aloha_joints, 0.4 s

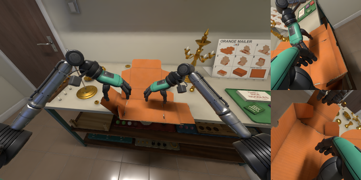R joints 54 25 -37 91 71 -87 -39, 519 -53 893, -1 -3 -100, 15 99 -3, 83, tips 15 -3 125, 21 95 125, 4 96 126, -12 97 122, -28 98 106. L joints 47 44 -25 116 84 -90 -27, 444 133 973, 1 -3 -100, -24 97 -3, 76, tips 15 -1 125, 21 -92 126, 4 -93 125, -12 -93 122, -28 -94 107. Torso joints 229. Base. Head 7 33. Camera 150 12 1288, 74 9 -66, 11 -99 -1
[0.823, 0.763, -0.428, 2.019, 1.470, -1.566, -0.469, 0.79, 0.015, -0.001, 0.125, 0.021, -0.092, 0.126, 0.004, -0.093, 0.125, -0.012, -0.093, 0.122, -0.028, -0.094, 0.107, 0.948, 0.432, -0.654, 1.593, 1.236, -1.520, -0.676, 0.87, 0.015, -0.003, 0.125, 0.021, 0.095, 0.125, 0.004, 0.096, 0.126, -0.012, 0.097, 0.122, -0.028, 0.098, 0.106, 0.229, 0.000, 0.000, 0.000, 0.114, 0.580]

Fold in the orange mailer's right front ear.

[0.916, 0.578, -0.612, 1.842, 1.245, -1.478, -0.391, 0.78, 0.015, -0.001, 0.125, 0.021, -0.091, 0.126, 0.004, -0.092, 0.125, -0.012, -0.092, 0.122, -0.028, -0.094, 0.108, 0.854, 0.642, -0.527, 1.822, 1.288, -1.587, -0.538, 0.53, 0.015, 0.015, 0.125, 0.021, 0.079, 0.125, 0.004, 0.081, 0.126, -0.012, 0.080, 0.122, -0.027, 0.084, 0.109, 0.229, 0.000, 0.000, 0.000, 0.114, 0.580]
